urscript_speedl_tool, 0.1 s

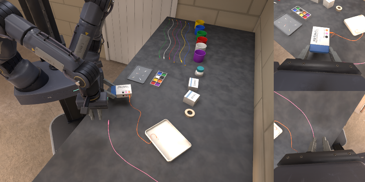R -166 613 463, -1 100 0, -100 -1 -6, 20. L -120 647 646, 70 71 10, 14 0 -99, 65. Camera 728, 0 71 71, 100 0 0

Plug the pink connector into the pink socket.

speedl(in_tool([-0.100, -0.079, 0.167, 0.00, 0.00, 0.00]), a=5) # right
rq_move(208) # right
speedl(in_tool([-0.049, 0.002, -0.107, -0.74, 0.03, 0.73]), a=5) # left
rq_move(128) # left
